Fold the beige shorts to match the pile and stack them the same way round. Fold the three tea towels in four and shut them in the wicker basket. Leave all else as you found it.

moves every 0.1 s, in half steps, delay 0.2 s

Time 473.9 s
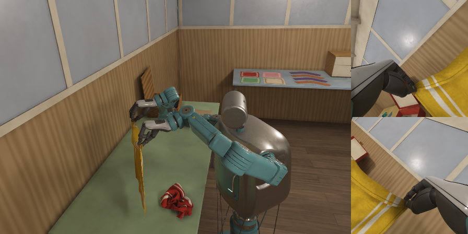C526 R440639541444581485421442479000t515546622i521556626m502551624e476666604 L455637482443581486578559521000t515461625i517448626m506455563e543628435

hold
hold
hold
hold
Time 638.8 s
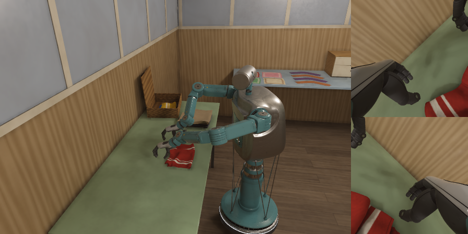C526 R475744668476597505405475520040t515520624i521574626m504575625e534667720 L464743614477597505595524480040t515480624i521426625m504425625e547677559

R502520495 L510520497
R501518497 L508520498
R499520498 L504520500
R499522498 L500522500
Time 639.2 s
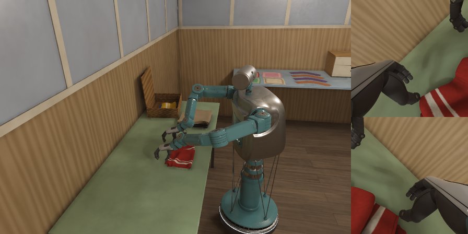C526 R475748667476597505405475520040t515520624i521574626m504575625e533670718 L466748613477597505595524480040t515480624i521426625m504425625e548679558

R498522501e498508492 L496520502
R498518501 L498518501
R498512501 L498512501
L498506501
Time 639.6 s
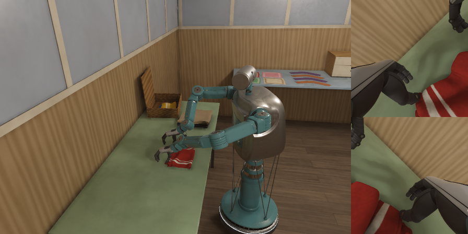C526 R475752667476597505405475520040t515520624i521574626m504575625e533672717 L466752613477597505595524480040t515480624i521426625m504425625e548683559

hold
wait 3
R500502500 L500502500
R500504500 L499504498
L500504500
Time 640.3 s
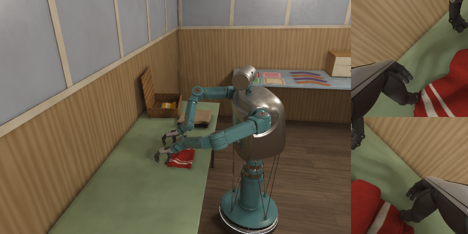C526 R474753667476597505405475520040t515520624i521574626m504575625e533673716 L465753614477597505595524480040t515480624i521426625m504425625e548684559

R500502500 L500504500
R500504500
L500504500t500501500
R500504500t501499501
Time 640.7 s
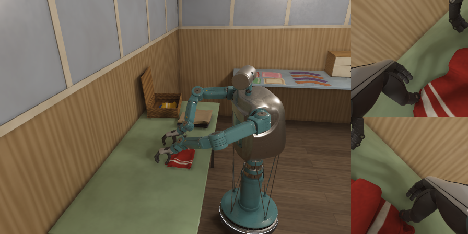C526 R474754667476597505405475520040t515520624i521574626m504575625e533674716 L465754613477597505595524480040t515480624i521426625m504425625e548684559

L500504500
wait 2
Rt501498500
R498504501 L497504499t500502501
R495502503 L495504498
R492502506t502498500 L492504497t500502501
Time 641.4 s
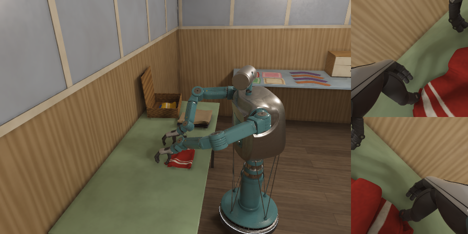C526 R475754667476597505405475520039t515520625i521574626m504575625e533674716 L465754614477597505595524480039t515480624i521426625m504425625e548685559

R490502507t501498500 L489506496
R488504508 L488506497t499502500
R489504510t500499500 L485504496
R489504510 L485504496
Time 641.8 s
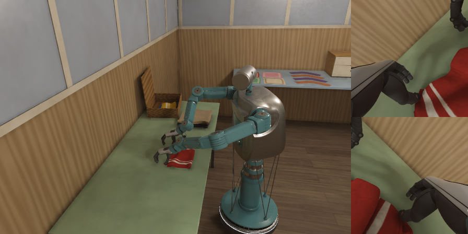C526 R473754668476597505405475520041t516518624i521574626m504575625e533674717 L464754613477597505595524480041t515481625i521426625m504425625e548684560

R487502511 L485504496
R487502511t499500500 L486504498
R487504511 L485504496t500499500
R489504510 L486504498
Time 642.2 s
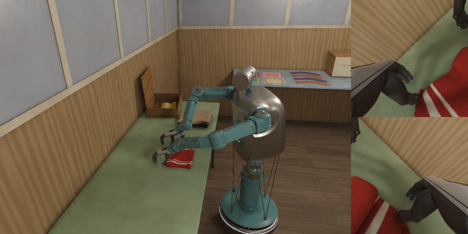C526 R471754670476597505405475520041t516518624i521574626m504575625e533674718 L461754612477597505595523480042t515482625i521426625m504425625e547684562

R489502510t499501500 L485504496
R487502511 L485502496t500499499
R486502509t499501500 L488502497
R488502508 L486504498
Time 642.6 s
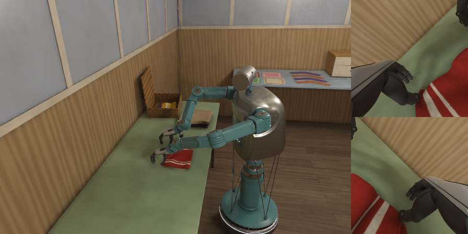C526 R469754672476597505405475520041t516519624i521574626m504575625e533674719 L458754612477597505595523480041t515481625i521426625m504425625e546684564

R489502510t499500500 L486502498
R489502510 L488502497
R488504508 L485504496
R490502507 L488504497t500500501
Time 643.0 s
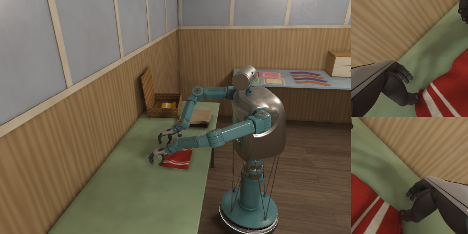C526 R466754674476597505405475520040t515519624i521574626m504575625e534675719 L456754611477597505595523480040t515481624i521426625m504425625e545685567

R492502506 L490504498
hold
R498504501 L497504499
hold
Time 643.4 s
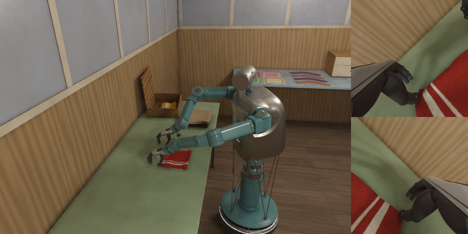C526 R464754675476597505405475520040t515520624i521574626m504575625e534675720 L453754611477597505595524480040t515480624i521426625m504425625e545685569

Lt500501500
hold
R498500501 L498502501
R499492503 L499492498
R502480504t500499501 L500480496t500501500
R511468508499500498500 L505468491499500498500
R521462516498500496500t501500500 L511464486500500496500
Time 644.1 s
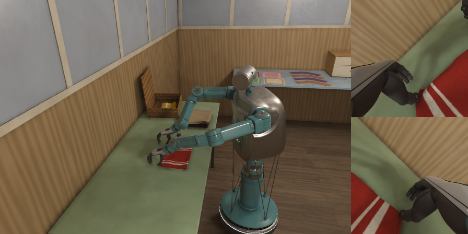C526 R464754675476597505405475520040t515520624i521574626m504575625e534675720 L453754611477597505595523480040t515481624i521426625m504425625e545684569

R528466522499500494500 L518466482499500494500
R532470525498500492500e511466537 L519470480498500492500
R534472524497500490500e513466536 L521472479498500492500
R534474526497500490500e515468535 L521474479498500492500
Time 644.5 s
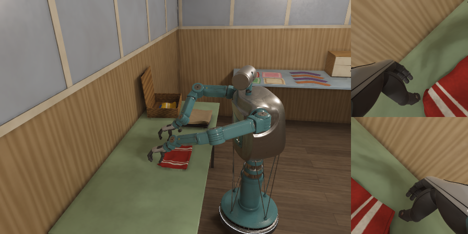C526 R467747678478597504405477520041t515519625i521574626m504575625e535669727 L455748609479598505596522480041t515481624i521426625m504425625e546679564

R534474526498500492500 L522472481498500492500
R533474526500500491500 L522472481498500492500
R534474526499500489500 L521474479498500492500
R534474524497500490500 L519474480498500492500
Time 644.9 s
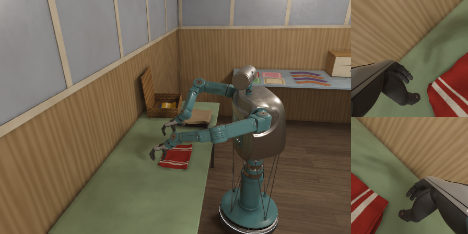C526 R476741684484599503403484521040t515519624i521574626m504575625e538662734 L460741604485599503597515479041t515481624i521426625m504425625e548673558

R527478518 L516480483499500494500e508476485
R518486514500500496500 L510484489498500496500
R508494507 L506494495
hold
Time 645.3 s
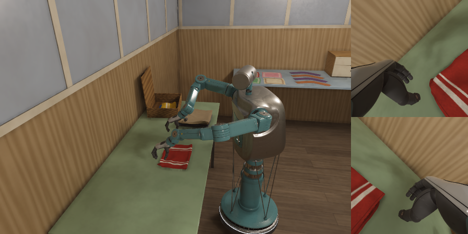C526 R483735689490599502403490521040t515519624i521574626m504575625e542658742 L465735599490599502597510480041t515481624i521426625m504425625e550668554

R500500500 L500500500
hold
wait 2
B505500500
B517499499
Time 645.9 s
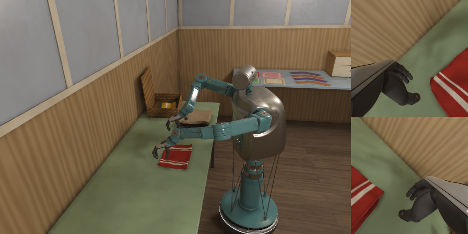C526 R484734690491600502403491521040t515519624i521574626m504575625e543657743 L465734599491600502597509479041t515481624i521426625m504425625e550667553

B528497499
B529496499
B518498500
hold
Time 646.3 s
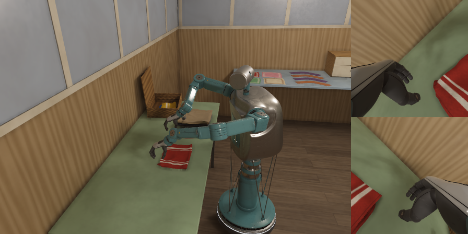C526 R478734690491600502403491521040t515519624i521574626m504575625e536657743 L459734599491600502597509479041t515481624i521426625m504425625e543666553

hold
hold
hold
hold
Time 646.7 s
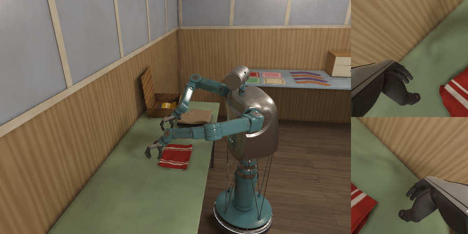C526 R473734690491600502403491521040t515519624i521574626m504575625e531657743 L454734599491600502597509479041t515481624i521426625m504425625e539666554

hold
L499506507501500502500
L498516514502500504500
L497524521502500508500
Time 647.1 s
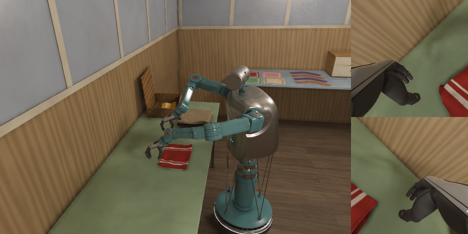C526 R473734690491600502403491521040t515519624i521574626m504575625e532657743 L454734599491600502597509479041t515481624i521426625m504425625e539667554

L495528527503500510500
L494532529503500510500
L494532529503500510500
L494532529503500512500
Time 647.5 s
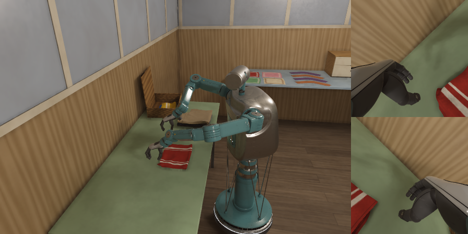C526 R473734690491600502403491521040t515519624i521574626m504575625e532657743 L453739604486599503597514479041t515481624i521426625m504425625e538670555

L494532529503500512500
L496536524502500508500
L498538519501500506500
L502532513
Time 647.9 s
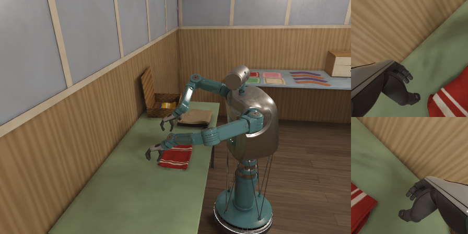C526 R473734690491600502403491521040t515519624i521574626m504575625e532657743 L452746610479598505595522480041t515481624i521426625m504425625e537678558

L501524506
L502512504
Le497496504
L500500500
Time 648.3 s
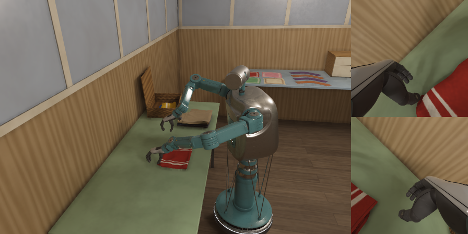C526 R473734690491600502403491521040t515519624i521574626m504575625e532657743 L451753613476597505595525480041t515481624i521426625m504425625e536684561

hold
hold
L500502500
hold
L500504500
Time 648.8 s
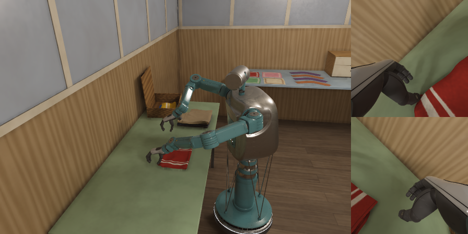C526 R473734690491600502403491521040t515519624i521574626m504575625e532657743 L451753613476597505595525480041t515481624i521426625m504425625e536683561

hold
L500504500
L500504500
hold
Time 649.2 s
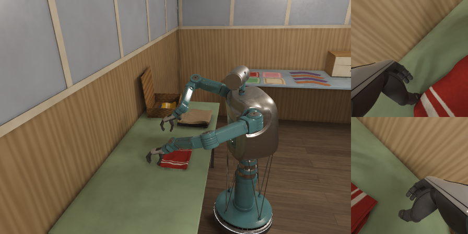C526 R473734690491600502403491521040t515519624i521574626m504575625e532657743 L451754613476597505595525480041t515481624i521426625m504425625e536684561

hold
L499502498
L500502496t500499500
L499504494
L499504489
L498502487t500501500
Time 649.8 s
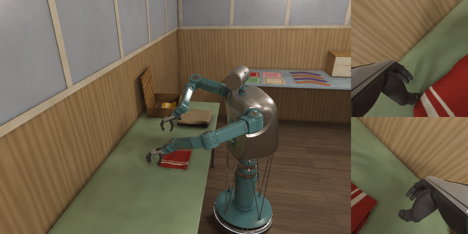C526 R473734690491600502403491521040t515519624i521574626m504575625e532657743 L451754613476597505595525480040t515481624i521426625m504425625e536684561

L498502487
L498502487
L498504487499500498500
L498504487t499502501
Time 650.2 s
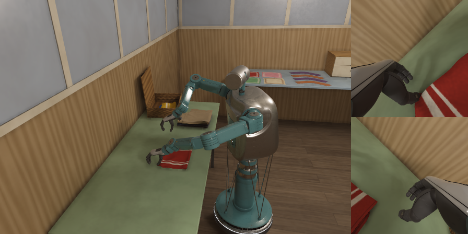C526 R473734690491600502403491521040t515519624i521574626m504575625e532657743 L451754611476597505595525480039t516479624i521426625m504425625e537684560

L500502487
L500502487t499503501
L500504491
Lt499503500
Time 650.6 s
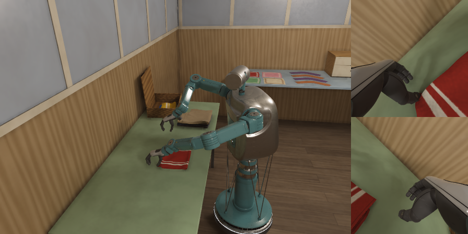C526 R473734690491600502403491521040t515519624i521574626m504575625e532657743 L451754608477597505595524480039t516479625i521426625m504425625e537683559

L498504496t498504500
hold
L499504498
hold
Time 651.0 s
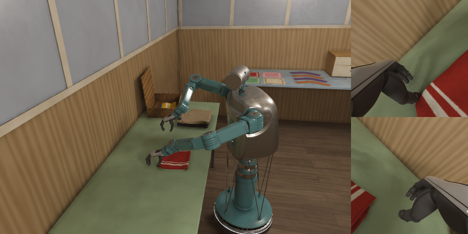C526 R473734690491600502403491521040t515519624i521574626m504575625e532657743 L451754607477597505595524480040t516480625i521426625m504425625e537683558

hold
R496506491501500502500 Lt499503500
R491512482500498504500
R489518472501496506500
R485524465502496508500 Lt499503500
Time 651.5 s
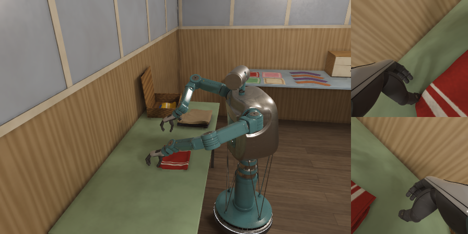C526 R472735689490600502403490521040t515519624i521574626m504575625e531658743 L451754607477597505595524480041t515481624i521426625m504425625e537683558

R482524462502496508500
R484526461502496508500
R484526461502496508500
R484526461501496511500e485520459
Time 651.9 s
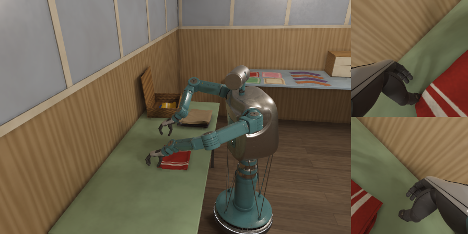C526 R469739683486599503403485518040t515519624i521574626m504575625e528662737 L451754607477597505595524480041t515481624i521426625m504425625e537683558

R485526463501496511500
R485526463503496510500
R487532468
R490536474 Lt500502500
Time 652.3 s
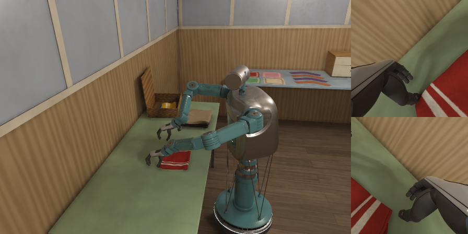C526 R466745674478598503404478515040t515519624i521574626m504575625e524666728 L451754607477597505595524480041t515481624i521426625m504425625e537683558

R493532481
R496524487
R498514492
hold
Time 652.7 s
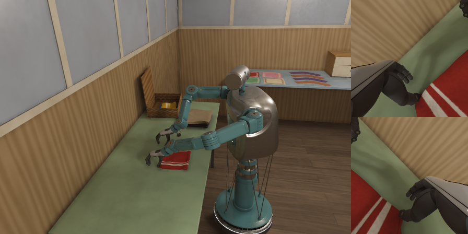C526 R463752669477597504404476514040t515519624i521574626m504575625e523673722 L451754607477597505595524480041t515481624i521426625m504425625e537683558

Lt500502501
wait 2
R500502500
R500504500 Lt500502500
R500504500
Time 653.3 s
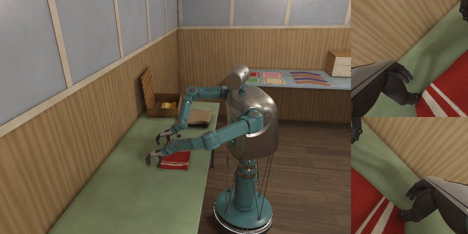C526 R463753668476597504404476514040t515519624i521574626m504575625e523674721 L451754607477597505595524480041t515481625i521426625m504425625e537683558

R500504500
R500504500 Lt500501500
R500506500
Rt499500500
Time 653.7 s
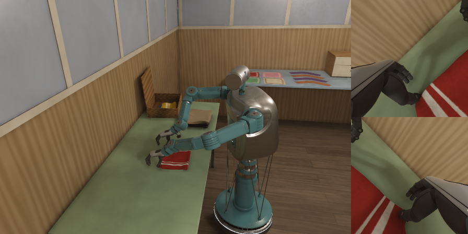C526 R463754668476597504404476514040t516519624i521574626m504575625e523675721 L451754607477597505595524480041t515481624i521426625m504425625e537683558

R498506501
hold
Rt500499500
L498506501
Rt500498500
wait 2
R500504500t500498501 L500506500
L499504498
L499504494
L498504492
